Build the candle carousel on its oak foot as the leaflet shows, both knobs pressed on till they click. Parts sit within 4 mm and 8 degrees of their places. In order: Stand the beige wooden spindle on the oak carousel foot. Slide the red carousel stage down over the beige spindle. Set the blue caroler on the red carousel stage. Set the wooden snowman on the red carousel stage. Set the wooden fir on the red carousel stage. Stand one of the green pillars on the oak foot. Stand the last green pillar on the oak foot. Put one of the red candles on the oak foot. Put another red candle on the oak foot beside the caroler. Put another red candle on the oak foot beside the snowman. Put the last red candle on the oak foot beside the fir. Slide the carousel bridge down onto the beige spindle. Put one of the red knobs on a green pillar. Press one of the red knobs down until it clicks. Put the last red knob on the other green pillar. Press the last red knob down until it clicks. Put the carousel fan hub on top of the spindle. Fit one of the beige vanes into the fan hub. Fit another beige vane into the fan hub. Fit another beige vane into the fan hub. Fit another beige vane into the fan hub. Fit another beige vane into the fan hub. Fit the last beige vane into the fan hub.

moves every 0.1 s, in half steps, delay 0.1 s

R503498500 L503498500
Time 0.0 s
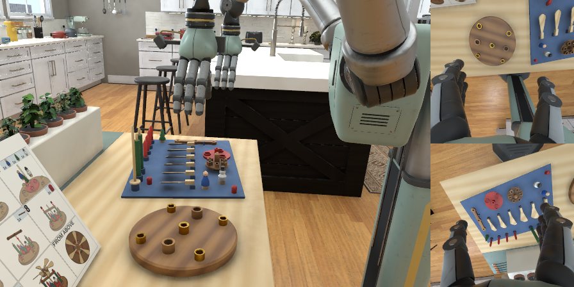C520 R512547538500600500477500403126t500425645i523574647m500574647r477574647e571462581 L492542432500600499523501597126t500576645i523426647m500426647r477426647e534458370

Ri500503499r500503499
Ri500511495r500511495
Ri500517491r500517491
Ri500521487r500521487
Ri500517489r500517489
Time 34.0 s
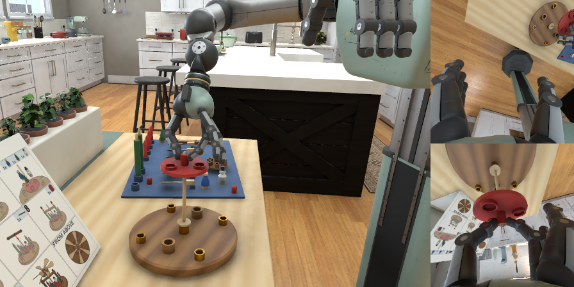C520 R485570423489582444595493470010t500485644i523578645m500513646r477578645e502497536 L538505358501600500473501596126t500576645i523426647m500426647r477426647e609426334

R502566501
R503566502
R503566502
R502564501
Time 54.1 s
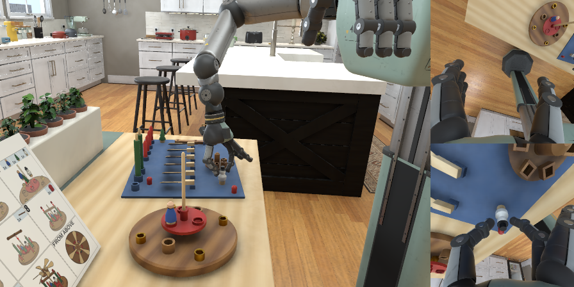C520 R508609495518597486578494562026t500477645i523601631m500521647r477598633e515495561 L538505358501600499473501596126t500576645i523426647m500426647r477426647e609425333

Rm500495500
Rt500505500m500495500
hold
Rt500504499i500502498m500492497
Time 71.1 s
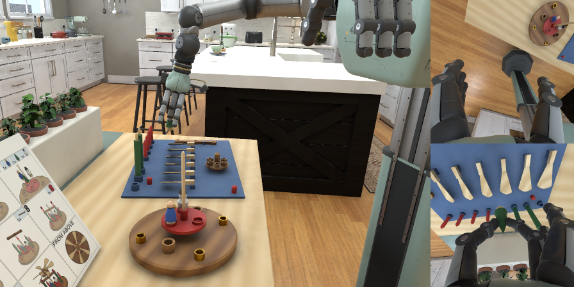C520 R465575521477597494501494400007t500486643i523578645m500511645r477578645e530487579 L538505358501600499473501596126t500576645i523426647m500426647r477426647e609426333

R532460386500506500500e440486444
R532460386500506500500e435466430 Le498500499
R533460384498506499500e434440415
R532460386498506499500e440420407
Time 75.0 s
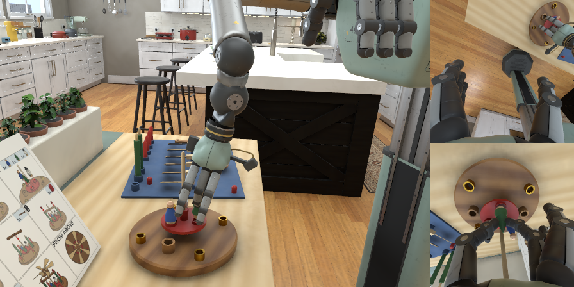C520 R493593419476597498480493402007t500486643i523578645m500511645r477577645e504480480 L538505358501600500473501596126t500576645i523426647m500426647r477426647e609426333

hold
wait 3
R502502501497500500500
R500506500
R502508501
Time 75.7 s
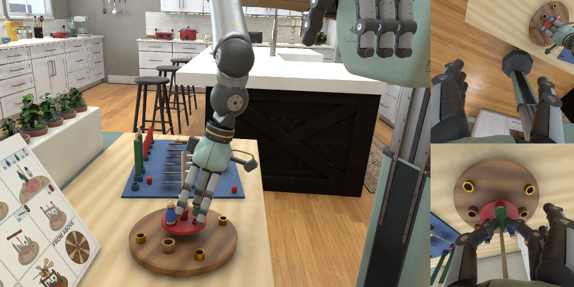C520 R493594418476597497480492402007t500486643i523578645m500511645r477577645e504481480 L539505358501600500473501596126t500576645i523426647m500426647r477426647e609426333

R502508501
hold
hold
hold
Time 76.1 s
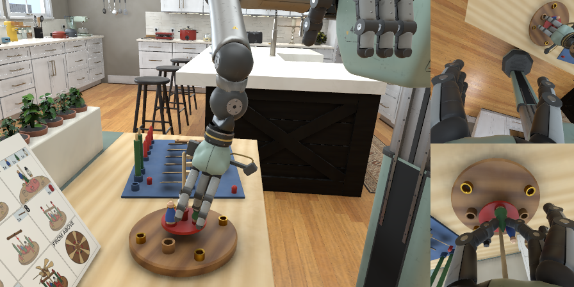C520 R493595418476597497480492402007t500486643i523578645m500511645r477577645e504482480 L538505358501600500473501596126t500576645i523426647m500426647r477426647e609426333

hold
hold
R503500502499500502500
R504504501500500503500t500519491m500471483
Rt500507498m500489496
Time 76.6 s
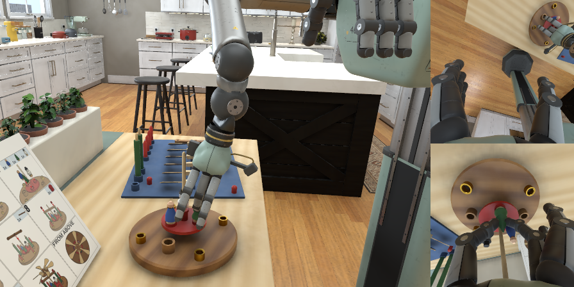C520 R493595418476597496480491402007t500486643i523578645m500511645r477577645e504482480 L538505358501600500473501596126t500576645i523426647m500426647r477426647e609426333

Rt500499500m500500501
Rm500501500
Rt500499499
Rm500500499
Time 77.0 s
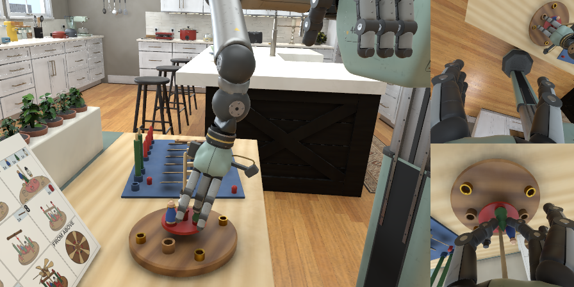C520 R493596418475597497480492402012t500484644i523578645m500514647r477577645e504483479 L539505358501600500473501596126t500576645i523426647m500426647r477426647e609426333

Rt500497500i500503499m500503499r500503499
Rt500497500
Rt500497500
Rt500498501i500510495m500502501r500510494
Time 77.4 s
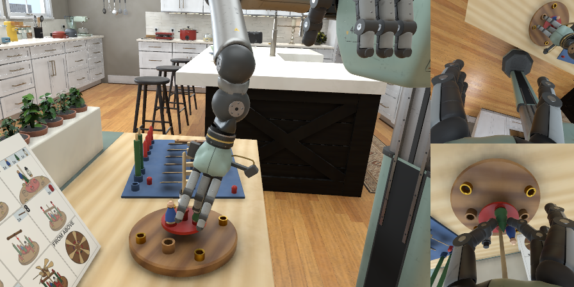C520 R493596418475597497480492402017t500482644i523580644m500516645r477580644e504483479 L538505358501600500473501596126t500576645i523426647m500426647r477426647e609426333

Ri500516491m500502501r500514492
Rt500499501i500516490r500514492
Ri500512492r500511492
Rt500499500i500507494m500501500r500509493
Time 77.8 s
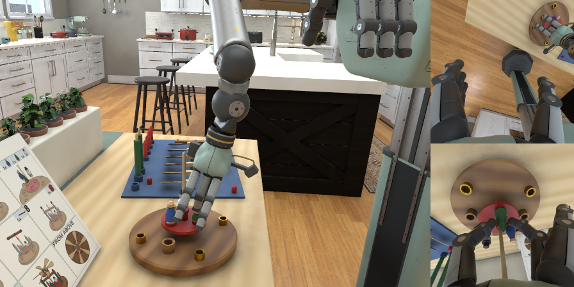C520 R493596418475597497480492402020t500480644i523594636m500518646r477592637e504483479 L538505358501600500473501596126t500576645i523426647m500426647r477426647e609426333

Ri500505495r500507494
R502496504t500498500i500504497m500502500
R502480504t500497500m500503500r500503498
R500460503m500503500e499474504
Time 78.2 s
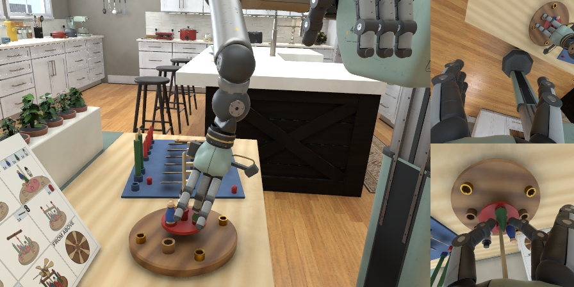C520 R493595418475597497480492402023t500479645i523600632m500519646r477601630e504483479 L538505358501600500473501596126t500576645i523426647m500426647r477426647e609426333

R500442503e501456506
R500426503
R497406508
R493394515500498500500t500498500m500501500
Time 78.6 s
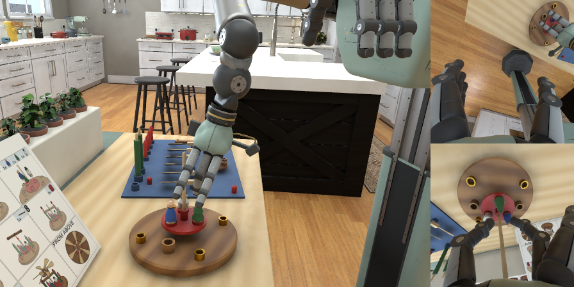C520 R493582418475597497480491402027t500477645i523603629m500522646r477603629e504474481 L539505358501600500473501596126t500576645i523426647m500426647r477426647e609426333

R485392526500488500500e501428548
R478396539501478498500e503428562
R465416559503470500500m500501500e501442581
R450442578503466500500e499460597
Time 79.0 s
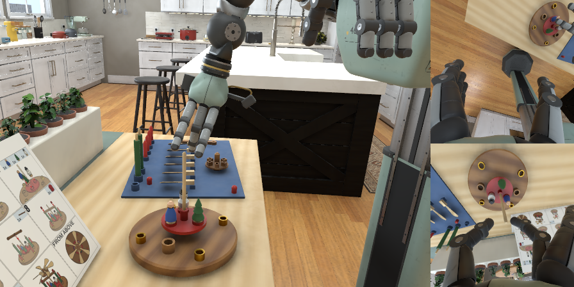C520 R490561423475597494488491401029t500475645i523603629m500522646r477603629e504459492 L538505358501600500473501596126t500576645i523426647m500426647r477426647e609426333

R444474590500466500500e498482604
R440502598500466500500e498502604
R439518597501466498500e500514596
R440520595503466500500e505514589
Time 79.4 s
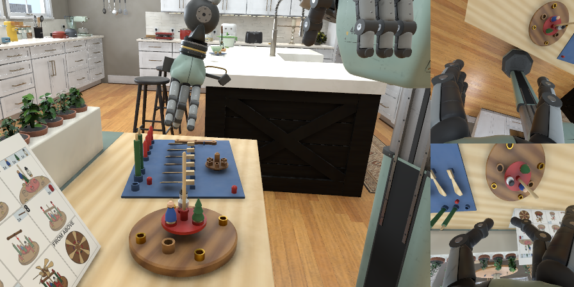C520 R477555444478597488518492402030t500475645i523603629m500523646r477603629e504454515 L538505358501600500473501596126t500576645i523426647m500426647r477426647e609426333

R442522596502466501500e508518582
R440524598502464501500e510524579
R439524597500464500500e510538573
R439524597500466500500e509550567
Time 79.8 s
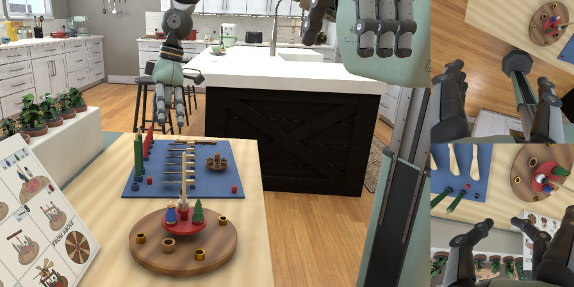C520 R463560464482597484543493410030t500475645i523603629m500523646r477603629e505457534 L539505358501600500473501596126t500576645i523426647m500426647r477426647e609426333

R442524596502466501500e510544556
R442524596502466501500e510530540
R446524587502468501500e503536525
R453528575502470501500
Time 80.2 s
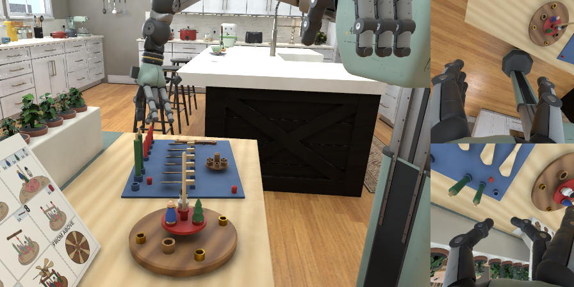C520 R452565483487597481562493422030t500475645i523603629m500523646r477603629e508466547 L538505358501600499473501596126t500576645i523426647m500426647r477426647e609426333

R467534553502478501500e496534505
R480534533502488501500e494536501
R493526515e496524499
R499512504
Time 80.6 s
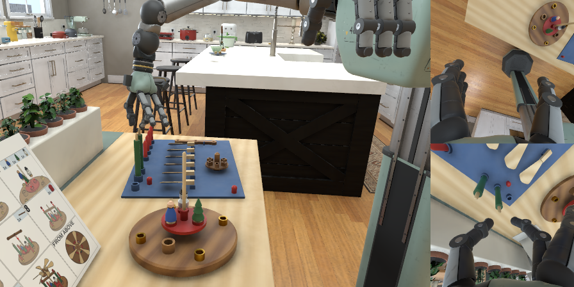C520 R443573495490597479574494433030t500475645i523603629m500523646r477603629e508474550 L538505358501600499473501596126t500576645i523426647m500426647r477426647e609426333

hold
R504498498
hold
hold
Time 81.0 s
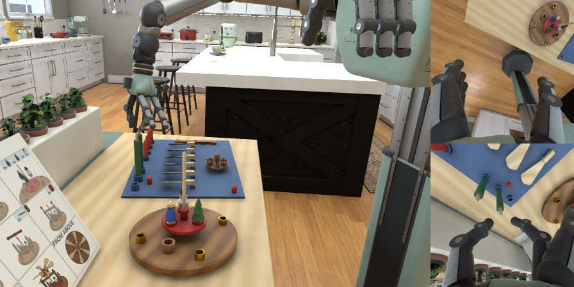C520 R443575496490597480574494433030t500475645i523603629m500523646r477603629e507475550 L538505358501600499473501596126t500576645i523426647m500426647r477426647e609426333

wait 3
R502498497
hold
R503498500
hold
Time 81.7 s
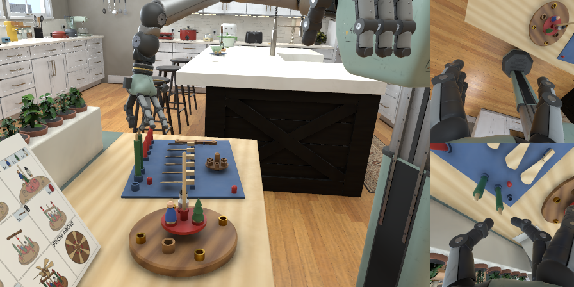C520 R443575495490597480574494433030t500475645i523603629m500523646r477603629e507475549 L538505358501600499473501596126t500576645i523426647m500426647r477426647e609426333

hold
R502514501499498502500
R500530500
R500540503
R502540501
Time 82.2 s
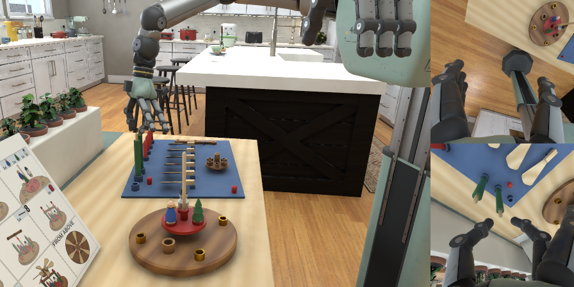C520 R443577495489597479575494434030t500475645i523603629m500523646r477603629e507477549 L538505358501600499473501596126t500576645i523426647m500426647r477426647e609426333

R502538501
R503530500
R503518500
hold
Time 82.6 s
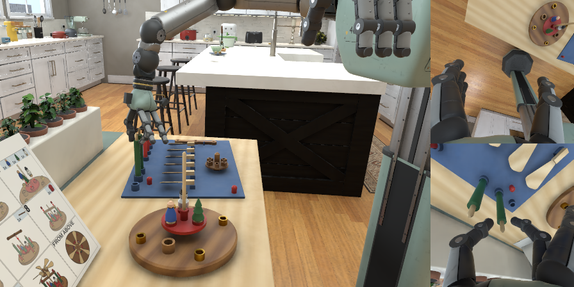C520 R443586495489597479575494434030t500475645i523603629m500523646r477603629e506481548 L538505358501600499473501596126t500576645i523426647m500426647r477426647e609426333

hold
Rt500501500m500499500
Rt500502499i500499501m500497499
Rt500508498i500496503m500488496r500498502
Rt500502500i500499500m500499500r500500499
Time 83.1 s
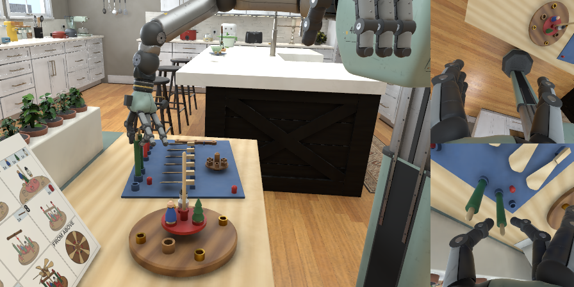C520 R443587495489597479575494434028t500476644i523602629m500521646r477603629e506482547 L538505358501600499473501596126t500576645i523426647m500426647r477426647e609426333

Rt500505499i500499501m500493498r500499501
Rt500498501i500503498m500505502r500501499
Rr500503497
Rr500502498
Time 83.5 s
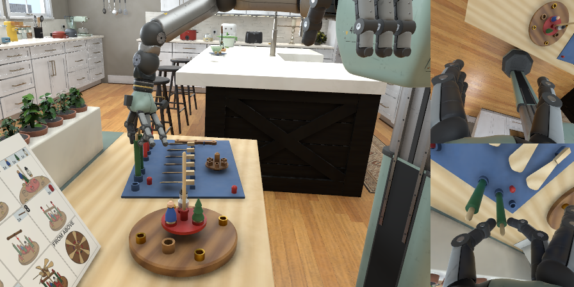C520 R443587495489597479575494434021t500479644i523603629m500518645r477601631e506482547 L538505358501600499473501596126t500576645i523426647m500426647r477426647e609426333

Rr500502498
Rr500503497
Rr500503497
hold
R503502502
R502504504t500501500m500499500r500502498
Rt500504500m500496500
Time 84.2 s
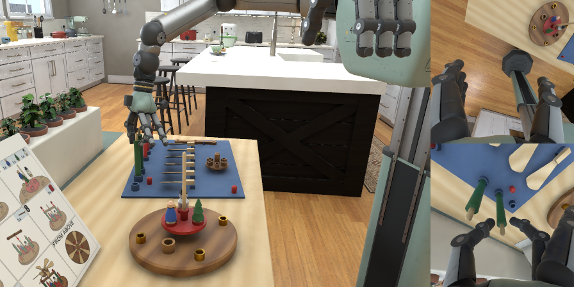C520 R443587495489597479575494434026t500478645i523603629m500521646r477600631e506482548 L538505358501600499473501596126t500576645i523426647m500426647r477426647e609426333

hold
Rt500504500m500496500
Rt500504500m500496500
Rt500504500m500496500
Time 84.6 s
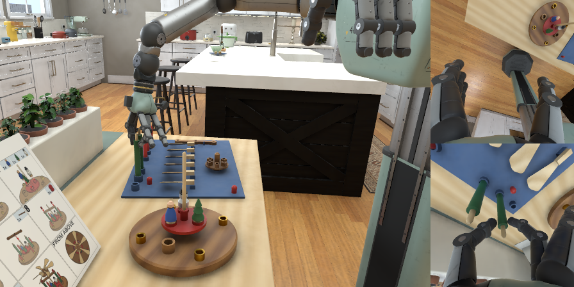C520 R443588496489597479575494434018t500481645i523603629m500517646r477600632e506482548 L538505358501600499473501596126t500576645i523426647m500426647r477426647e609426333

Rt500504500m500496500
Rt500505498i500499501m500492497
Rt500515493i500497503m500475488r500499500
Rt500524487i500493506m500463477r500497503
Ri500492506r500494504
Rt500524488i500493506m500465479r500495504
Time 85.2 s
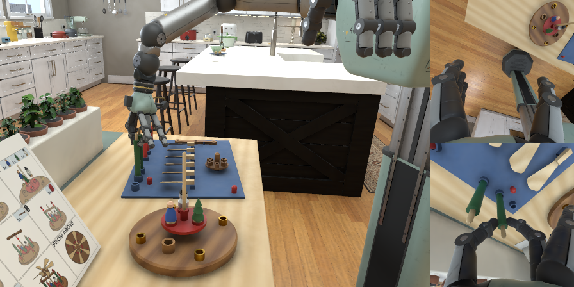C520 R443588496489597479575494434012t500484644i523601630m500514646r477598633e506482548 L538505358501600499473501596126t500576645i523426647m500426647r477426647e609426333

Rt500523488i500494505r500494504
Ri500493504r500493504
Rr500495503
R503494500i500497502r500494503
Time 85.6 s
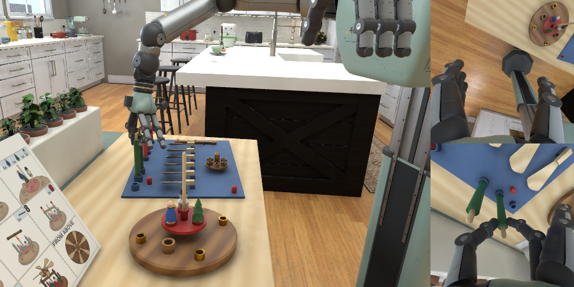C520 R443588496489597479575494434011t500485644i523592638m500514646r477590639e506482548 L538505358501600499473501596126t500576645i523426647m500426647r477426647e609426333

R503480500r500493504
R502464501
R502448501r500495503
R502434497
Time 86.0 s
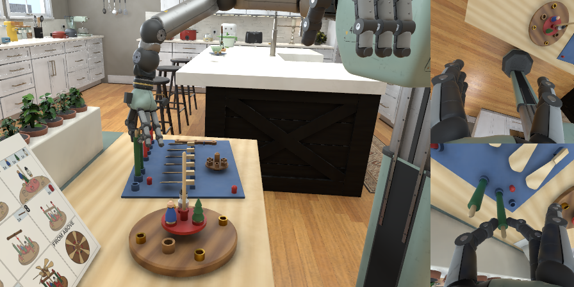C520 R443584496489597479575494434011t500485644i523586642m500514646r477582643e506480549 L538505358501600499473501596126t500576645i523426647m500426647r477426647e609426333

R508414486e506454502
R513398473e505448496
R522400449e501452486
R531418426e493460470
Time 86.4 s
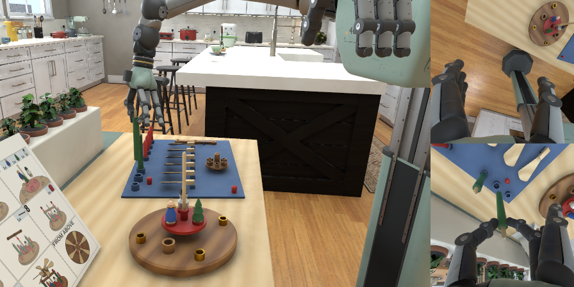C520 R444566493489597479575494434011t500485644i523586642m500514646r477580645e508471550 L538505358501600499473501596126t500576645i523426647m500426647r477426647e609426333

R539444406e486472456
R543468394e482482448
R545484388e477490437
R545492388e477498432
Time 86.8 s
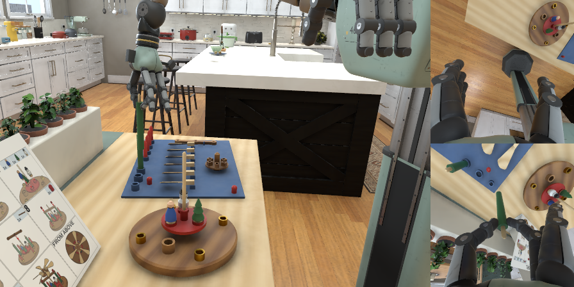C520 R452554473489597479575494434011t500485644i523586642m500514646r477580645e506464543 L538505358501600499473501596126t500576645i523426647m500426647r477426647e609426333

R546496387498500499500e479498426
R547498390e482496421
R547496390
R547496390
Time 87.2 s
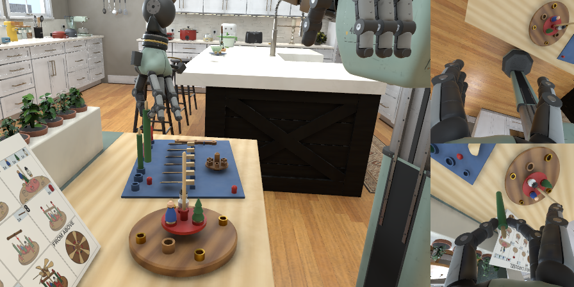C520 R461553449489597479574494434011t500485644i523586642m500514646r477580645e502463527 L538505358501600499473501596126t500576645i523426647m500426647r477426647e609426333

R547496390
R545500391
R545518396e501516403
R541538403497500500500e506522404
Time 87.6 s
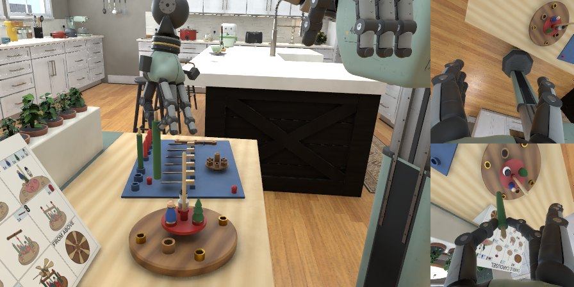C520 R471553424489597480574494434011t500485644i523586642m500514646r477580645e500464507 L538505358501600499473501596126t500576645i523426647m500426647r477426647e609426333

R534564423e505540421
R524578445
R513576473
R506558492
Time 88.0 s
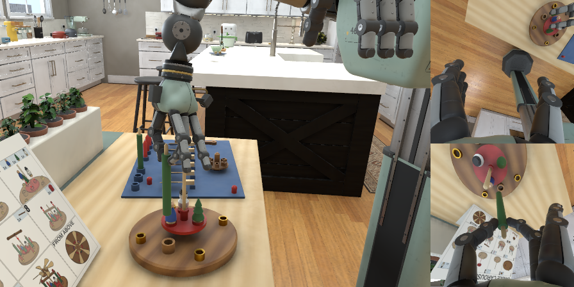C520 R478566406490597479574494433011t500485644i523587642m500514646r477580645e501472490 L539505357501600500473501596126t500576645i523426647m500426647r477426647e609426333

R503534502
R502516504
hold
hold
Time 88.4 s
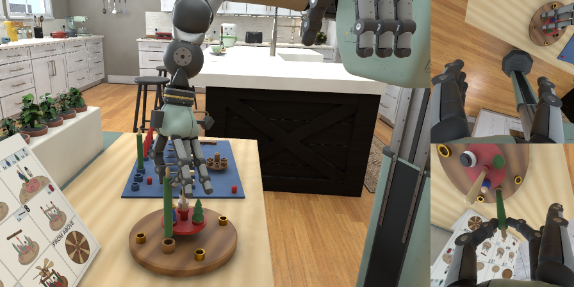C520 R478575405489597479574494434011t500485644i523587642m500514646r477580645e501478487 L538505358501600499473501596126t500576645i523426647m500426647r477426647e609426333

hold
hold
R502498504
hold
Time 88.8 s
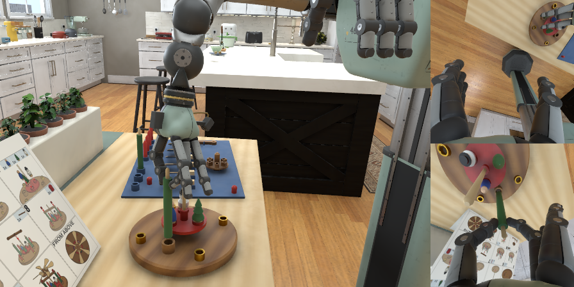C520 R478575405489597479575494434011t500485644i523587642m500514646r477580645e501478487 L539505358501600500473501596126t500576645i523426647m500426647r477426647e609426333

R503502502
R503508502
R502510504
R502508504
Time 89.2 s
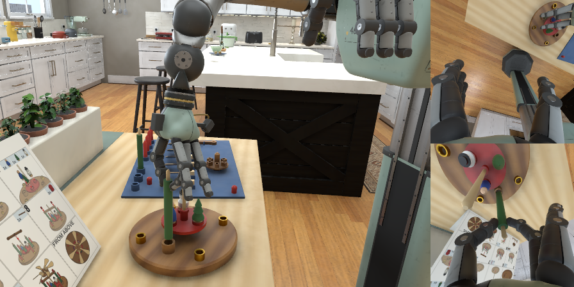C520 R478576405489597479575494434011t500485644i523587642m500514646r477580645e501478487 L539505358501600500473501596126t500576645i523426647m500426647r477426647e609426333

hold
hold
hold
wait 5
R501498506
